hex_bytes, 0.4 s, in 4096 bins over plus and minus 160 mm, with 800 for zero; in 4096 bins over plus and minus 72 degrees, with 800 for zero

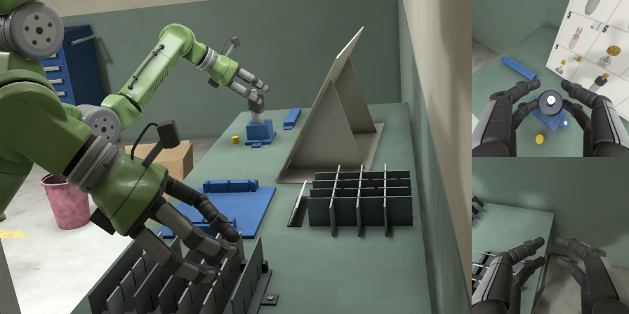R -58 301 572, 71 71 -2, -2 0 -100, 17, tips 18 -16 146, 18 17 146, -18 17 146, -18 -17 146. L 15 337 1503, 72 66 24, 32 -2 -95, 32, tips 18 24 147, 18 -24 147, -18 -25 146, -18 26 147. Base. Camera 469, -4 32 95, 99 12 0

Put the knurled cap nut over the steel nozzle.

800800800800800800DCA8008008008008008008008008008008008008187FB829800800800BEA800800800800800800800800800800800800800800800
